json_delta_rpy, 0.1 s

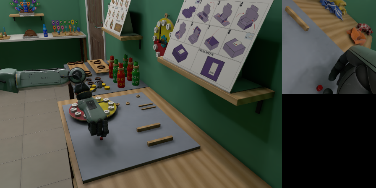R 309 -374 47, 1 1 -100, -37 -93 -1, 10, tips 22 36 128, 24 76 131, 8 53 89, -14 49 80. Base. Camera -303 -932 610, 79 45 -42, 51 -86 2

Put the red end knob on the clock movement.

{"arm": {"position": {"x": -0.6, "y": 0.2, "z": 0.2}, "grip": 0.09}}
